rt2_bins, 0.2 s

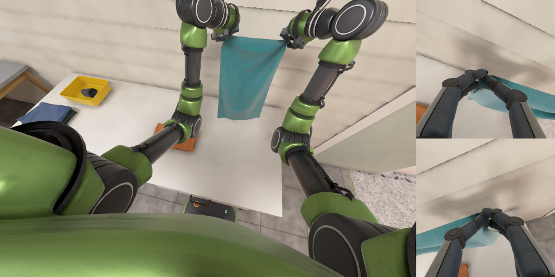R 722 -151 1362, 76 2 -65, -14 -97 -20, 0, tips 0 -4 146, 12 2 147, -12 11 146. L 715 83 1361, 75 2 -66, 20 -96 20, 0, tips 0 3 145, 12 -9 148, -12 -18 145. Base. Camera 99 14 1641, 47 11 -88, 22 -97 0

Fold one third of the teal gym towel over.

0 128 128 128 128 128 128 255 128 128 128 128 128 128 128 128 128 128 128 128 128 128 128 255 128 128 128 128 128 128 128 128 128 128 128 128
